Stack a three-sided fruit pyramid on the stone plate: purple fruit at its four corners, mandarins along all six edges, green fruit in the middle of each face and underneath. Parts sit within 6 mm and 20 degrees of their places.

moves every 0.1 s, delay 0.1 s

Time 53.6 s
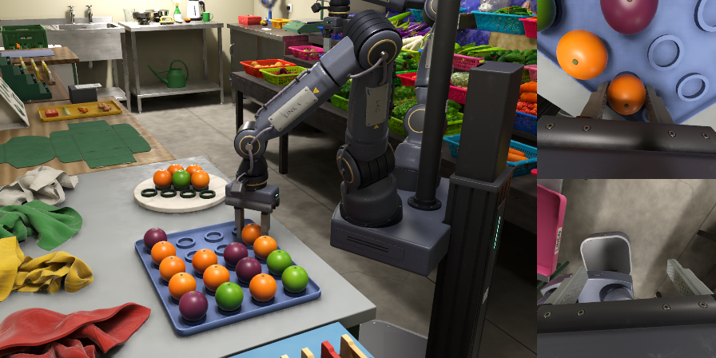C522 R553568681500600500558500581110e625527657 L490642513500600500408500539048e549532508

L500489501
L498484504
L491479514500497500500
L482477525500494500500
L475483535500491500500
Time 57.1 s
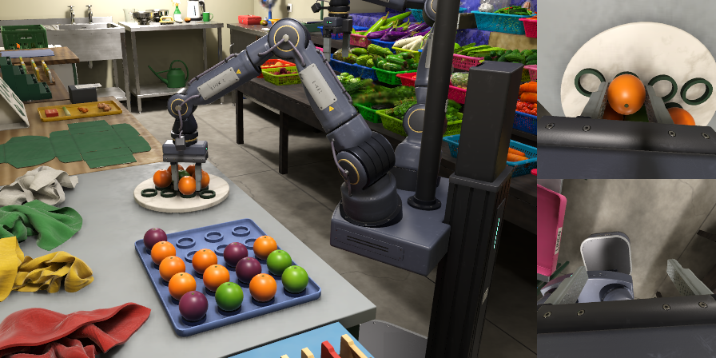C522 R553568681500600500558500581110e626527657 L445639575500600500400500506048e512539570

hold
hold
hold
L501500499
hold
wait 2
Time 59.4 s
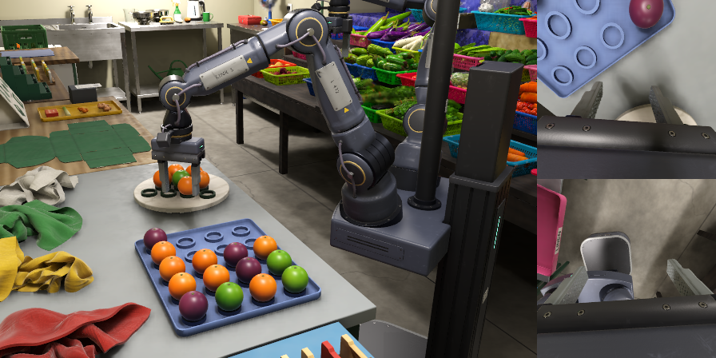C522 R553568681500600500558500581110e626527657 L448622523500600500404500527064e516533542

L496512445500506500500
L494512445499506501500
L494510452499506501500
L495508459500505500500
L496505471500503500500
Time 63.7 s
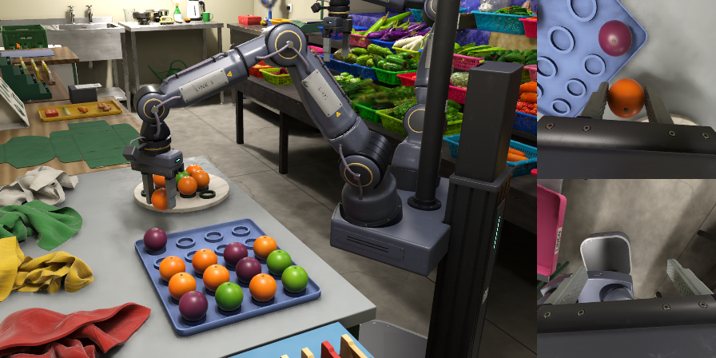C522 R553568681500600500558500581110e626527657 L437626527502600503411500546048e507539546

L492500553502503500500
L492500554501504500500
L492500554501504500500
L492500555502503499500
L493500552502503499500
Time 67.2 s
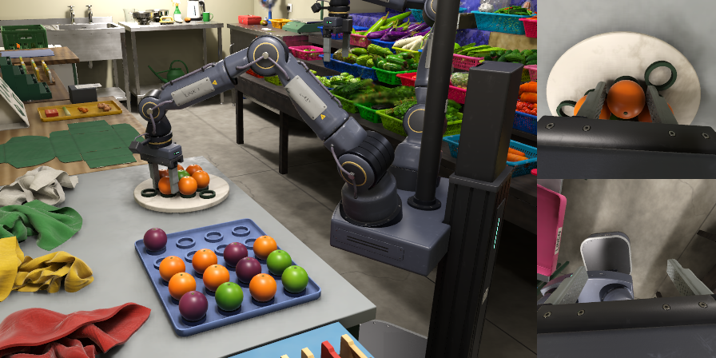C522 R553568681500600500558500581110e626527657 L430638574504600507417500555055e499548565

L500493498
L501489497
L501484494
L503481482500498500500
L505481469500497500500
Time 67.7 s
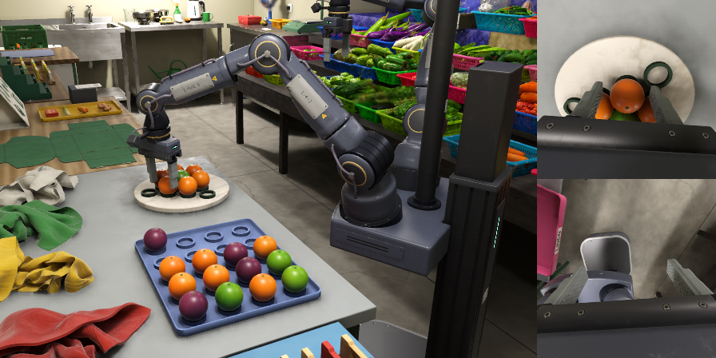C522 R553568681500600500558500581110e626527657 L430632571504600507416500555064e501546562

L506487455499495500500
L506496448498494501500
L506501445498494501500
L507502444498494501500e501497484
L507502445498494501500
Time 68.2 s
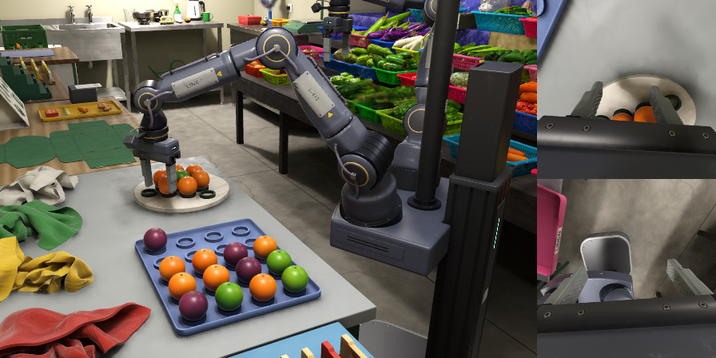C522 R553568681500600500558500581110e626527657 L433628546503600505411500546064e504542552

L507502446498493501500
L507502445498493501500
L507502444498494501500
L506501452498495501500
L506501459498495501500
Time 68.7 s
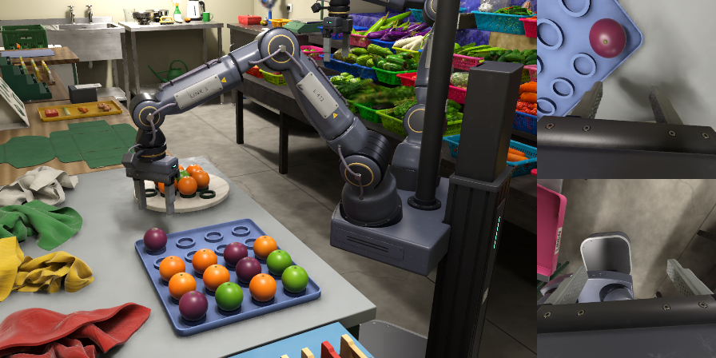C522 R553568681500600500558500581110e626527657 L436630517501600502407500536064e503542543

L504500471
L503500482499498500500
hold
L501499498
L501499500
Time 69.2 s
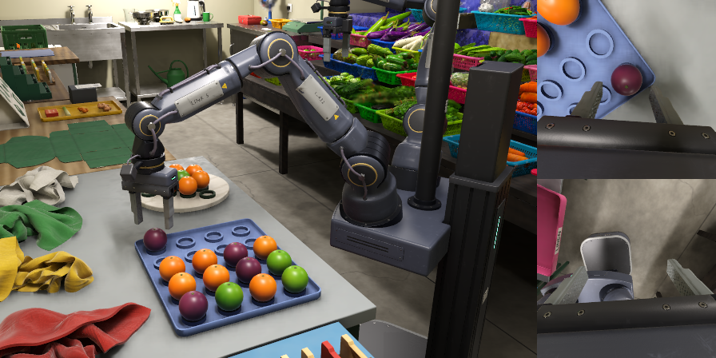C522 R553568681500600500558500581110e626527657 L437630506500600501405500532064e501544540

hold
hold
hold
L501499501
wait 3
L501508501
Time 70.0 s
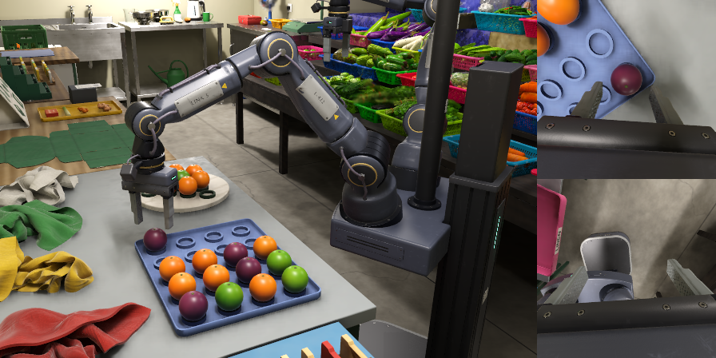C522 R553568681500600500558500581110e626527657 L437630506500600500405500532064e501544540

L501517501
L501523500
L501524499500500501497
L502518500
L501509500
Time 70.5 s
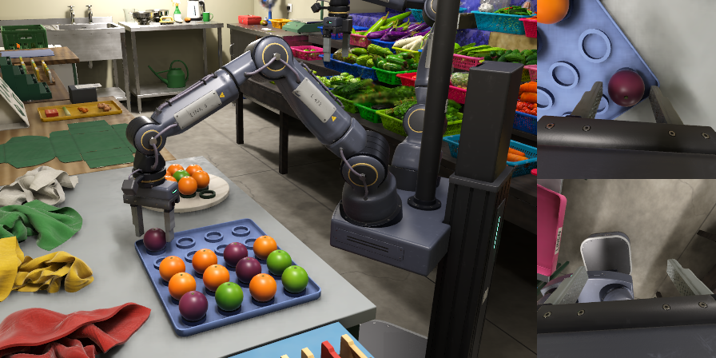C522 R553568681500600500558500581110e626527657 L437641506500600500405500532064e498547540

L501503500
L501500500
L501499500500500500497
hold
L501499500500500500497
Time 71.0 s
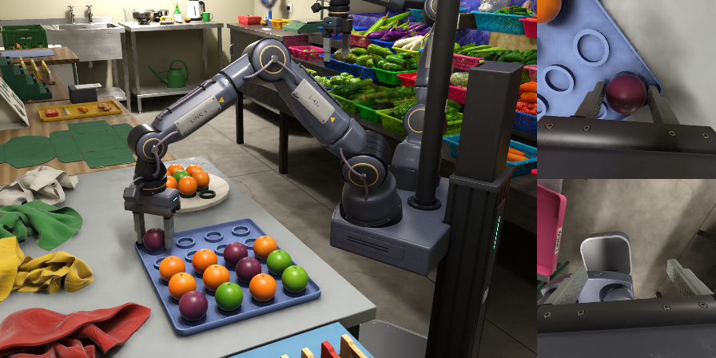C522 R553568681500600500558500581110e626527657 L437642506500600500405500532058e498547540

hold
L501499500500500500497
hold
L501499500500500500497
hold
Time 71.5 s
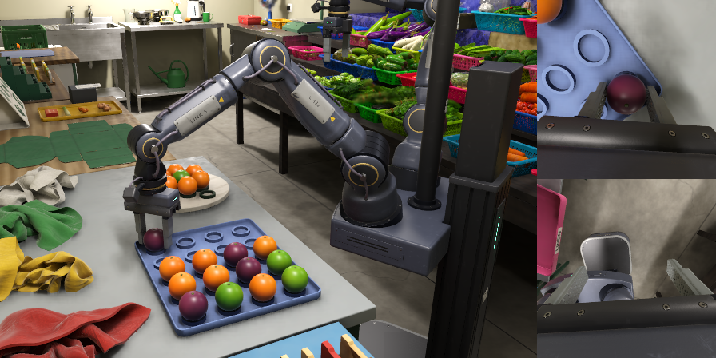C522 R553568681500600500558500581110e626527657 L437642506500600500405500532051e498547540

L501499500500500500497
hold
L502498500500500500497
L502497501500500500497
L501494501500500500497
L501489501500500500497
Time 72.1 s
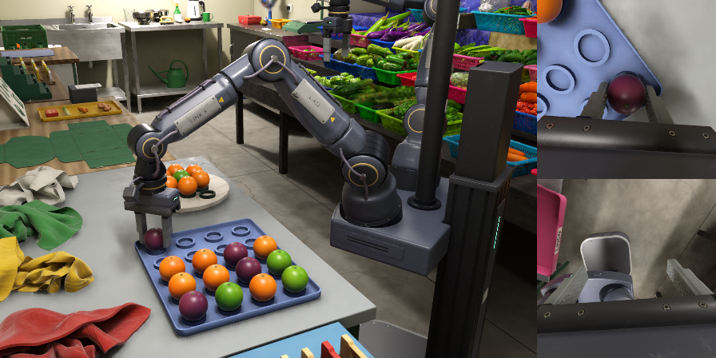C522 R553568681500600500558500581110e626527657 L437642506500600500405500532049e498547540

L501484504
L501478515500499500497
L502474528
L502478541499498500500
L503484550500497500500
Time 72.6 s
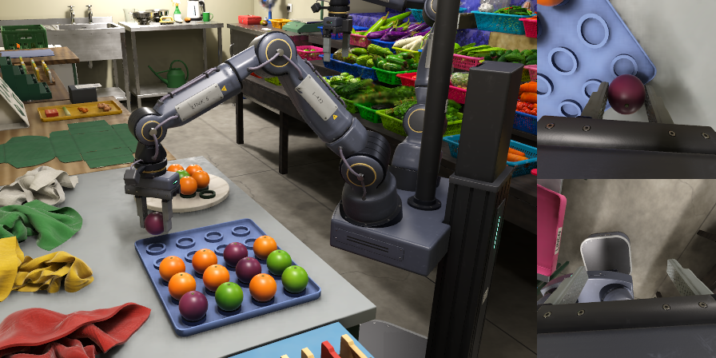C522 R553568681500600500558500581110e626527657 L437632514500600500405500530048e504541544

L503489553
L503491552500498500500e511493523
L502492554500497500500
L502492553500497500500
L502492552500498500500
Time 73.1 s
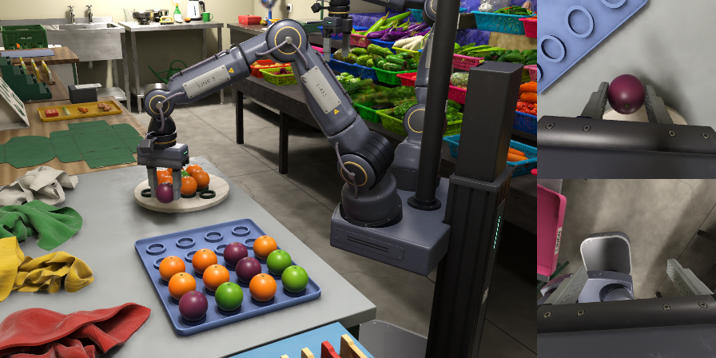C522 R553568681500600500558500581110e626527657 L438627543500600500403500526048e510537556

L503492552500498500500
L503491553501498500500
L502491553501497500500
L502492552
L503492553500498500500
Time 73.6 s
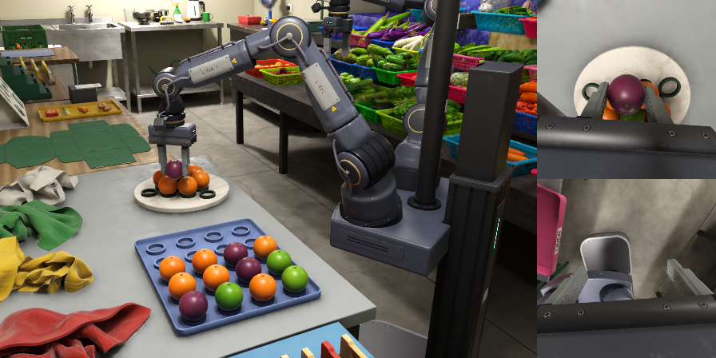C522 R553568681500600500558500581110e626527657 L439623571500600500402500521048e513538567

L502492553500497500500
L502494553
L502499552501498501500
L502504550501497501500
L502513540
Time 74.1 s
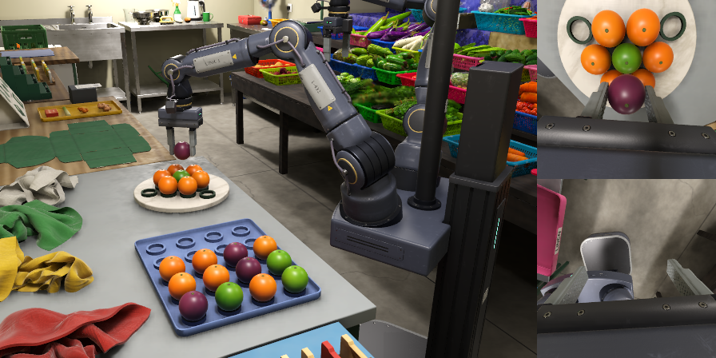C522 R553568681500600500558500581110e626527657 L440621600500600500401500517048e513543581

L502520527500498500500
L501520515
L501514505
L501507500
hold
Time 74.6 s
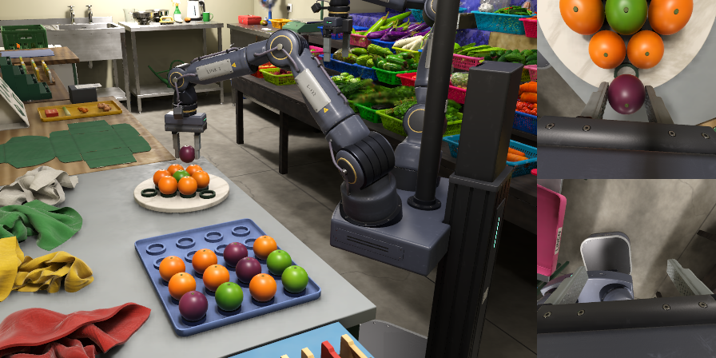C522 R553568681500600500558500581110e626527657 L440629611500600500401500514048e511548586

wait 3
L500499498
hold
L500499498
hold
hold
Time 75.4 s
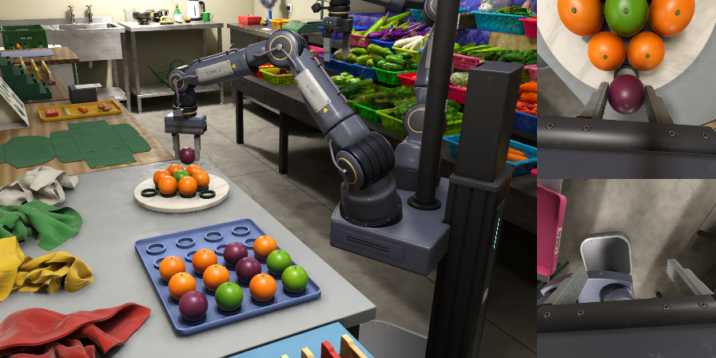C522 R553568681500600500558500581110e626527657 L440630610500600500401500515048e511548586

hold
L501505499
L501513500
L501518500
L501519499
L501514499
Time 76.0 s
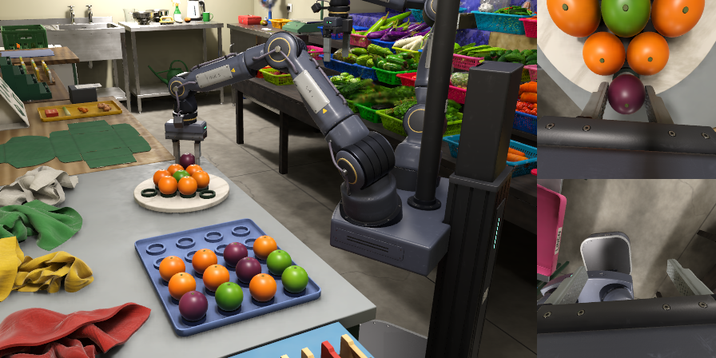C522 R553568681500600500558500581110e626527657 L440637610500600500401500514048e510550587

L500507500500500500516
hold
L501500499
hold
hold
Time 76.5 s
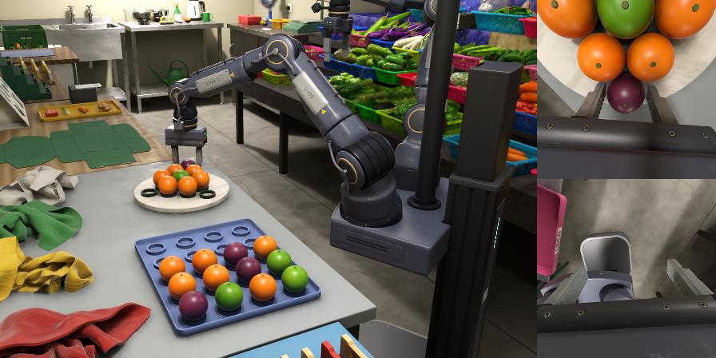C522 R553568681500600500558500581110e626527657 L440639610500600500401500514064e509551588

hold
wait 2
L501497500
L501494500
L501488499
L501481497
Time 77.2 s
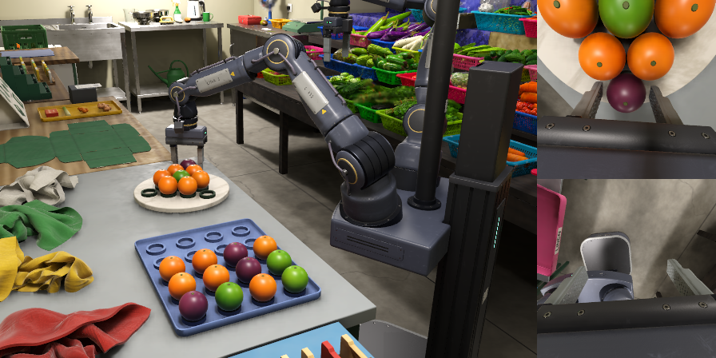C522 R553568681500600500558500581110e626527657 L440637610500600500401500514064e510550587

L502469494
L505460488500501500500e511485490
L509456478500502500500
L512458468
L515469458500502500500
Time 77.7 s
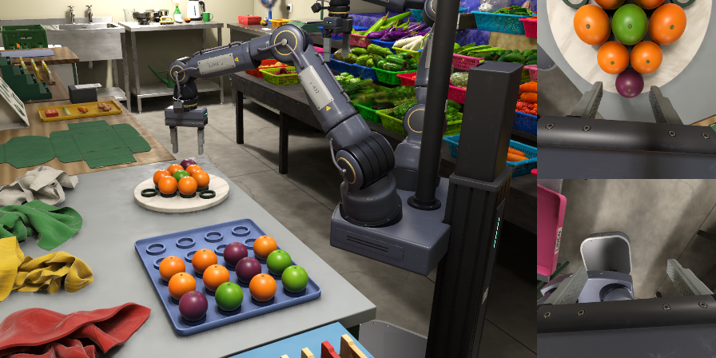C522 R553568681500600500558500581110e626527657 L442619603500600500401500516064e516540579

L517479451500502500500
L519489449500502499500
L519496447500502499500
L519503448500502500500
L519507447500502500500
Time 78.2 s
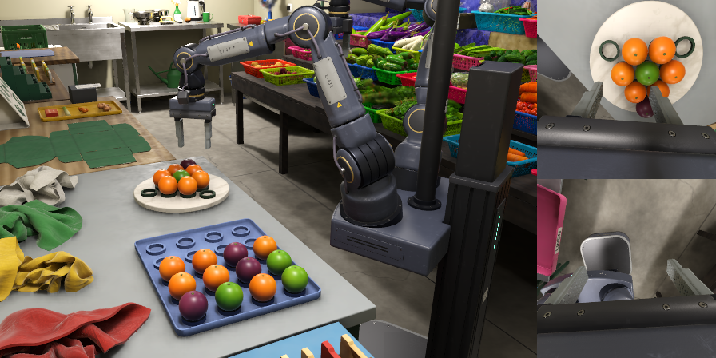C522 R553568681500600500558500581110e626527657 L451611578500600501402500520064e526529560

L519510447499502500500
L519510449499502500500
L519510449500502500500
L519510448500502500500
L519511448
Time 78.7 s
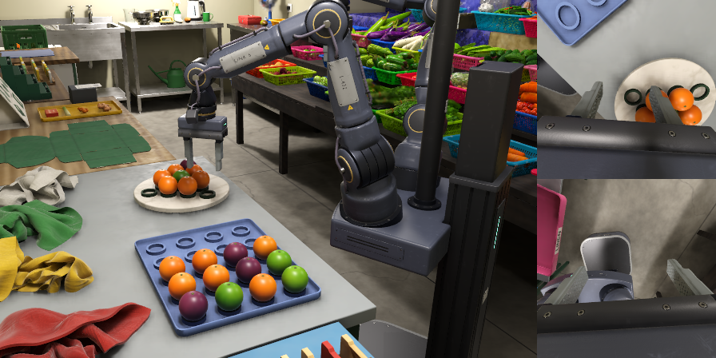C522 R553568681500600500558500581110e626527657 L461617549500600501403500524064e533526540

L519511449499502500500
L519510449500502500500
L520510448500502500500
L519511448500502500500
L518511449499502500500
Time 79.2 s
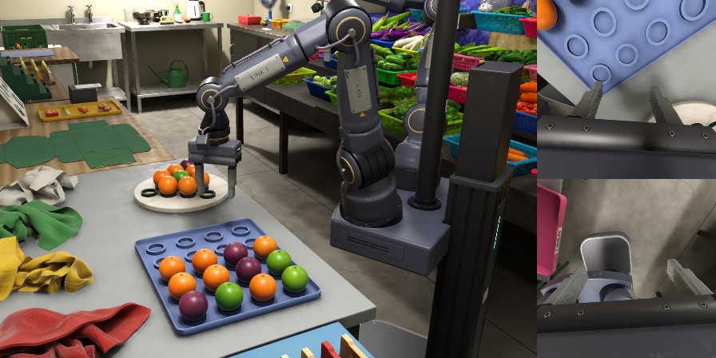C522 R553568681500600500558500581110e625527657 L471623522499600501404499527064e541527524

L519510449499502500500
L519510451
L517509454500501500500
L514508461499502500500
L510505472
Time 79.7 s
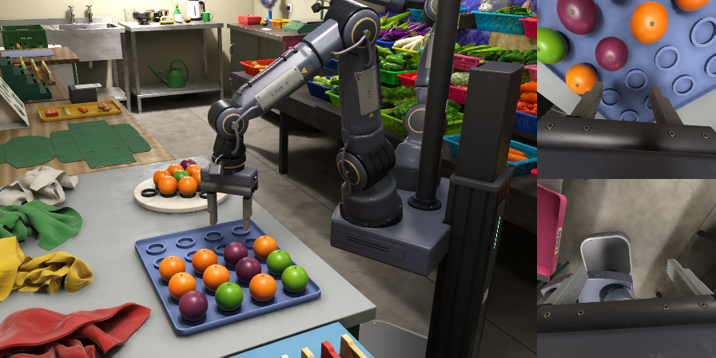C522 R553568681500600500558500581110e625527657 L480629496500600501405499530064e537527527

L507503483
L503501492
hold
hold
hold
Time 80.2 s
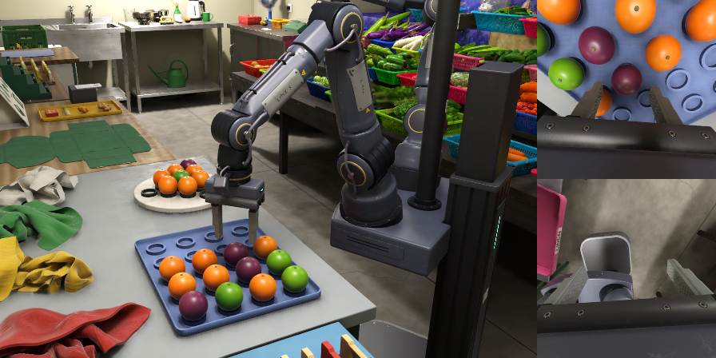C522 R553568681500600500558500581110e625527657 L482630490500600500405500531064e534527529

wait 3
L501500501
hold
hold
L501499500
hold
L501504500
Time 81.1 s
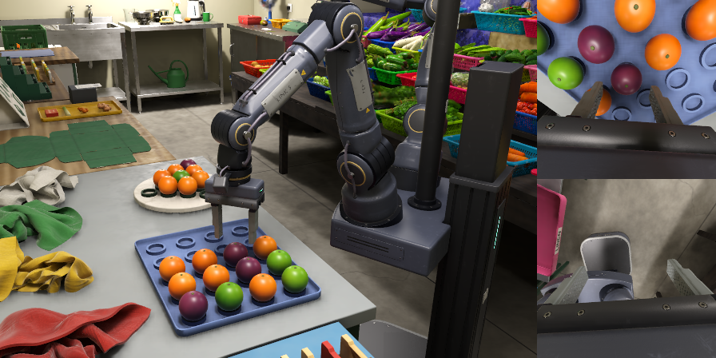C522 R553568681500600500558500581110e625527657 L482630490500600500405500531064e534527529

L501512500
L501520500
L501525499
L501522499500500500497
L501514499
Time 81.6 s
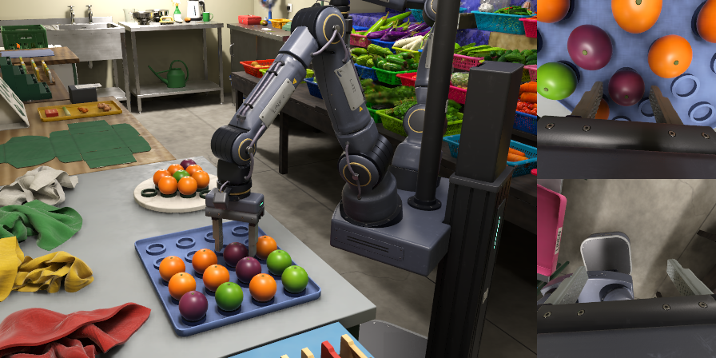C522 R553568681500600500558500581110e625527657 L482641490500600500405500531064e523531534

L501506500
L501501500500500500497
hold
L501499500500500500497
hold
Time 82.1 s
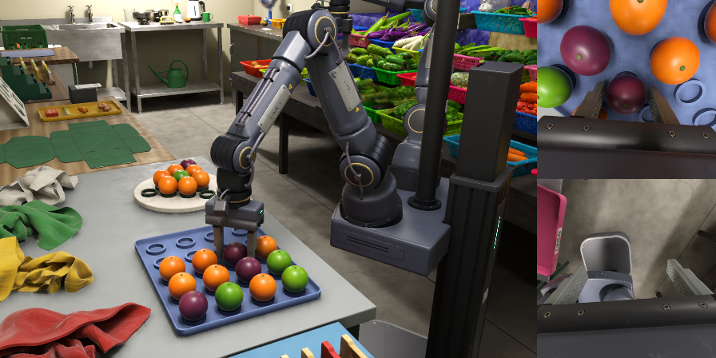C522 R553568681500600500558500581110e625527657 L482642490500600500405500531056e521531534

L501500500500500500497
L501499500
L501499500500500500497
hold
L501499500500500500497
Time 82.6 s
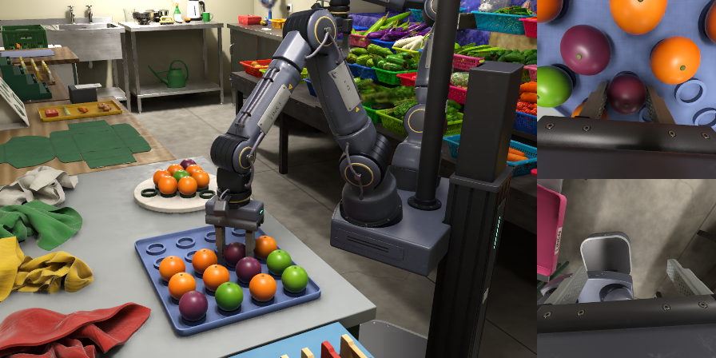C522 R553568681500600500558500581110e625527657 L482642490500600500405500531050e521531534

hold
L501499500500500500497
L501498500501500501497
L501497500501500501497
L501493500500500500497
L500487501
L495481508500502500497
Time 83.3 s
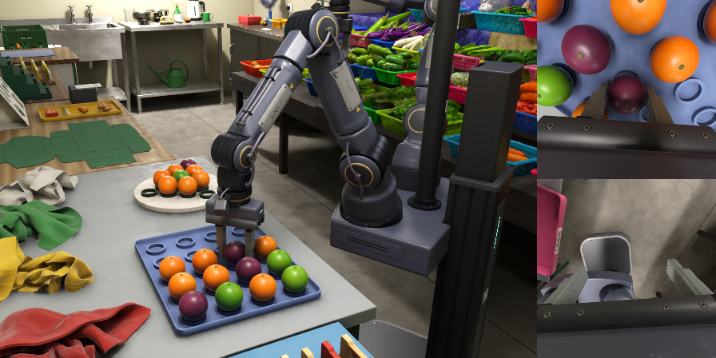C522 R553568681500600500558500581110e625527657 L482640490500600500405500531048e524530533

L488477517500504500500
L480478528500506500500e512494506
L474485537500509500500
L470492541500511500500
L468495544500511500500
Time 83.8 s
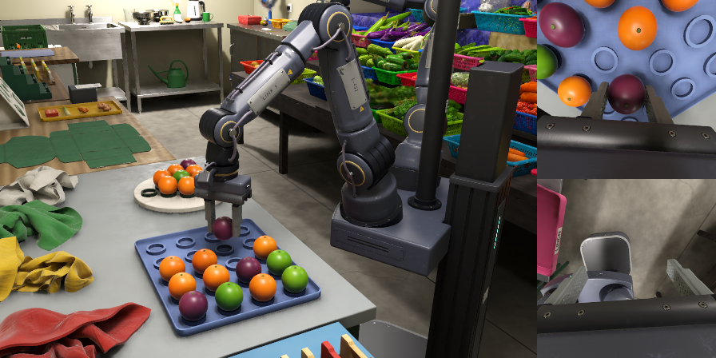C522 R553568681500600500558500581110e625527657 L472631504500600500409500542048e527528537

L469496543500511500500
L470496542500511501500
L470495542501511501500
L469495543501511500500
L469496542500511500500
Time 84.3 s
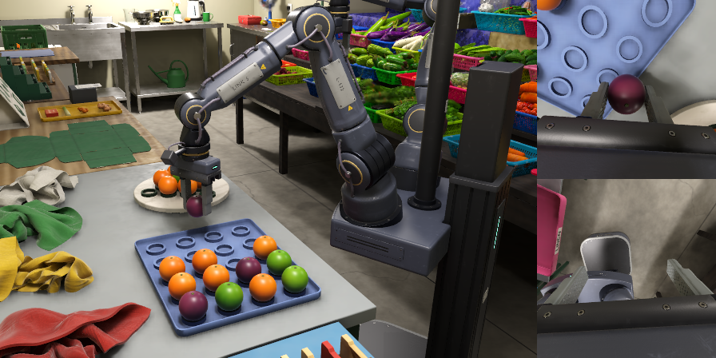C522 R553568681500600500558500581110e626527657 L455629527500600500420500559048e519531549

L469496542500511500500
L469495543501511501500
L469495543501511501500
L470495542500511500500
L470495542500511500500e479520524
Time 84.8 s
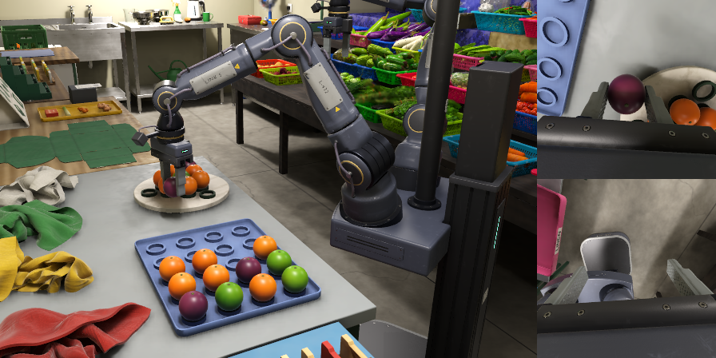C522 R553568681500600500558500581110e626527657 L438627550500600500433500575048e509539560

L469496543500511501500
L469496543500511501500
L472498538501511500500
L476503532501509500500
L484508523500507501500
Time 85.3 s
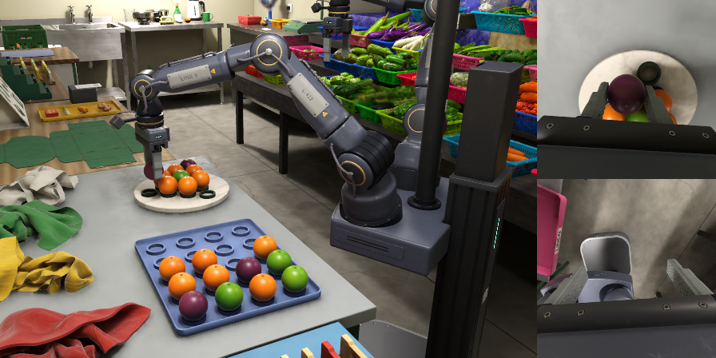C522 R553568681500600500558500581110e626527657 L422626572501600500450500587048e497552569

L492510512500504501500
L497507504500502501500
L500503500500501500500
hold
hold
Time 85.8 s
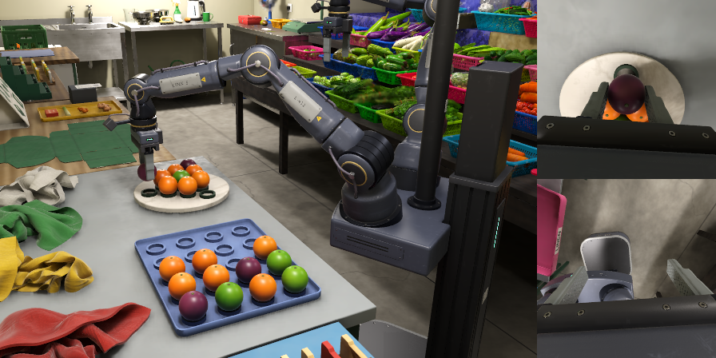C522 R553568681500600500558500581110e626527657 L418630577500600500455500589048e495555571

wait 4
L501499499
hold
hold
L501505500
L501512500
L501518500
L501519499
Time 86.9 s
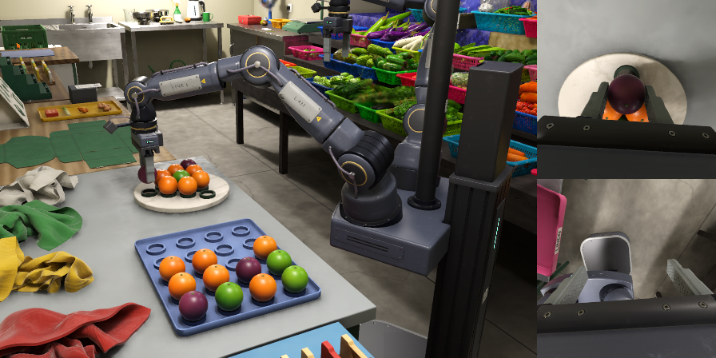C522 R553568681500600500558500581110e626527657 L418633577500600500455500589048e494556571

L501514500
L501507500501500500516
L501502500
hold
hold
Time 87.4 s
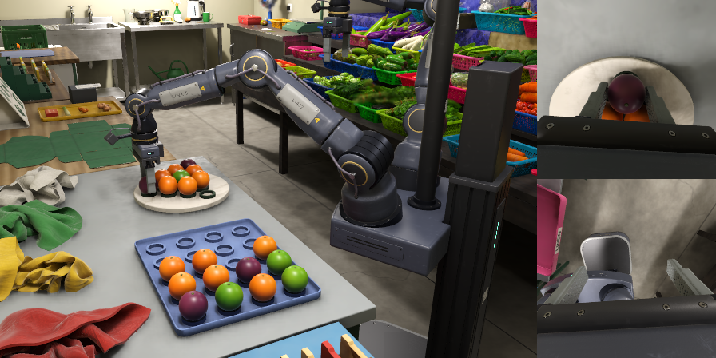C522 R553568681500600500558500581110e626527657 L418639577500600501455500589064e493558572

hold
hold
L501497499
L501494499
L501489499
L502482498499501501500
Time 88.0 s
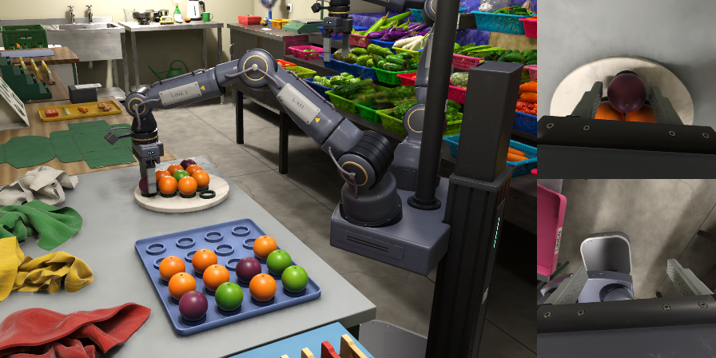C522 R553568681500600500558500581110e626527657 L418637577500600501455500589064e494557571

L504471495499504501500
L508461491500508500500
L514458482500512500500
L520460472500515500500
L526469464500516500500e523472479
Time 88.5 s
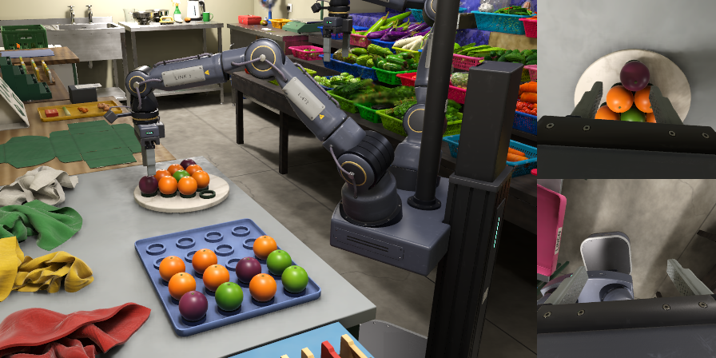C522 R553568681500600500558500581110e626527657 L422620571499600500468500595064e501546565

L529480459500516500500
L531491457500515499500
L532498455500515499500
L532504454500514500500
L532507455499513500500
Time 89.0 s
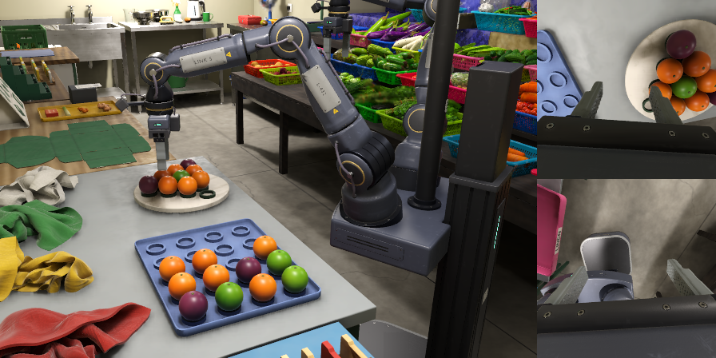C522 R553568681500600500558500581110e626527657 L438613549500600501496499600064e515533549

L532508456499511500500
L532509456500510500500
L532509456500509500500
L531509456500508500500
L531509457500507500500
